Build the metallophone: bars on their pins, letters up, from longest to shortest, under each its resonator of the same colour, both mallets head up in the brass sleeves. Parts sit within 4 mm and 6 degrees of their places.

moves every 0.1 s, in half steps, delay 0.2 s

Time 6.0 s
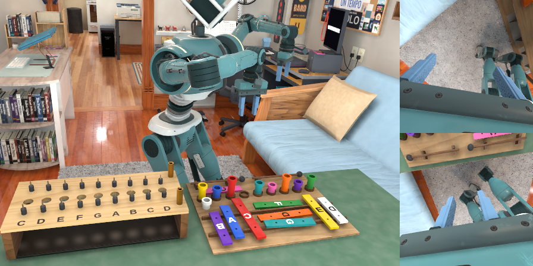C524 R548618545500600500404500473043e499565484 L604608660499600499449499414110e562553722

R480546437500536500500
R480544437498536501500
R482544436498536501500
R482546436500536500500e439520493
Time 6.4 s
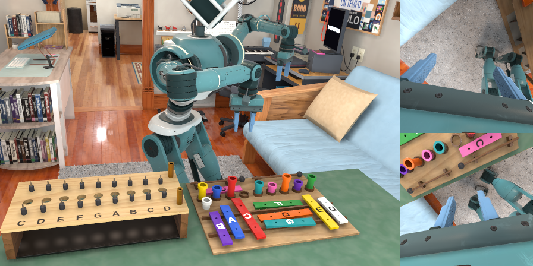C524 R543628530500600501400500501043e485572480 L604608660499600499449499414110e562553722

R479546435500536500500e440518497
R479544435499536498500e444518502
R480544437499534498500
R482540442498532501500
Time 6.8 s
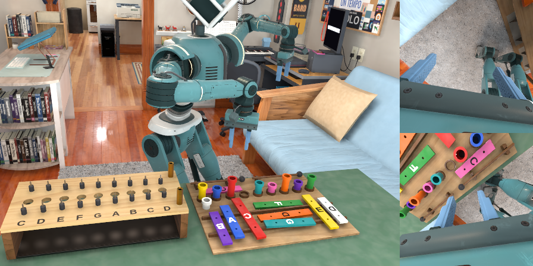C524 R539638516500600501404500529043e471577479 L604608660499600500449499414110e562553722

R485538450498530501500
R490534465500522500500
R494526481500514500500
R497514493500508500500
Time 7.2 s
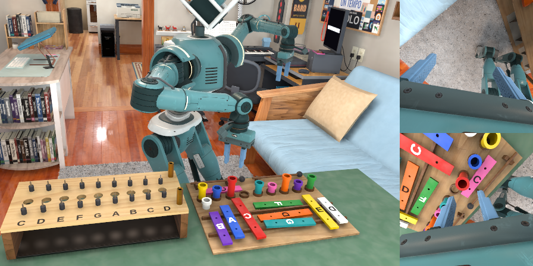C524 R535647504500600500414500551043e464580480 L604608660499600500449499414110e562553722

hold
hold
R503500501
R504510500
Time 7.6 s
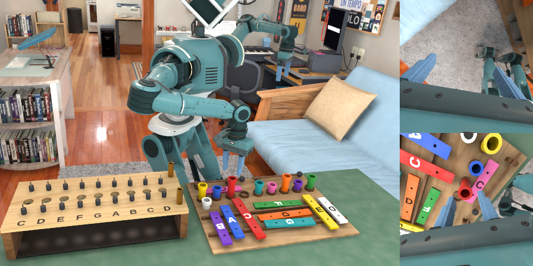C524 R535650502500600500417500555043e464580480 L604608660499600500449499414110e562553722

R507522501498498501500
R505530502
R503532501
R500526500
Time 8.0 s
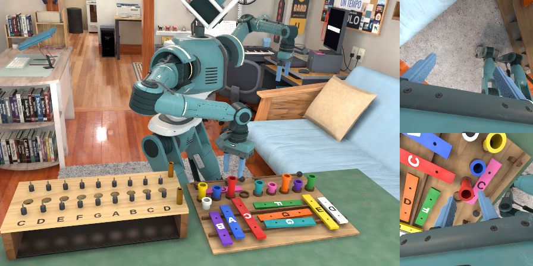C524 R536654502499600500416500554043e466581480 L604608660499600500449499414110e562553722

R500520500
hold
hold
R500500500499500498482
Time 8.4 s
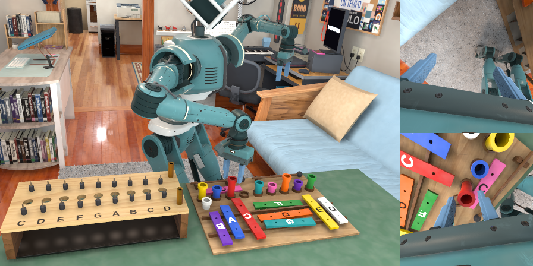C524 R536659502500600500416500554043e467583480 L604608660499600500449499414110e562553722

hold
hold
hold
hold
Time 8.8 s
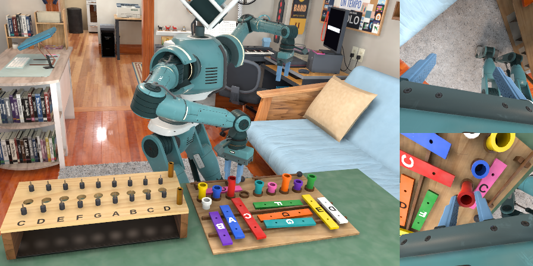C524 R536659502500600499416501554031e467583480 L604608660499600500449499414110e562553722

hold
R498472501
R496440500
R479422492
R456418484
R433426476
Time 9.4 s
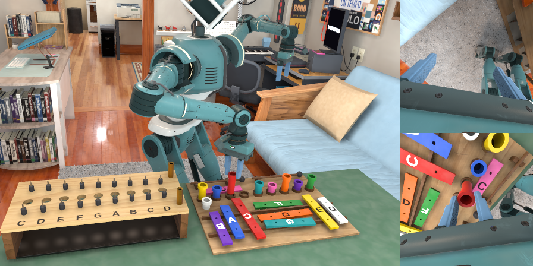C524 R535650502501600499416501554031e462580480 L604608660499600500449499414110e562553722

R418440472501500502500
R411446468
R410448467
R411448468
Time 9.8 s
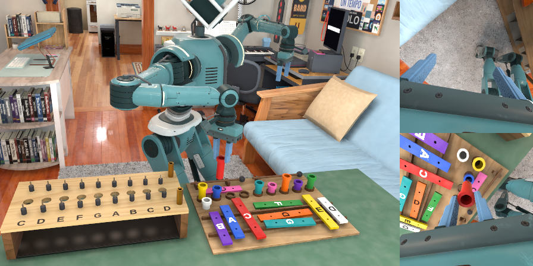C524 R520634496501600499416501554031e442580487 L604608660499600500449499414110e562553722

R411448468e425526554
R408450467e436532553
R405456466e441522555
R402474463e440504563
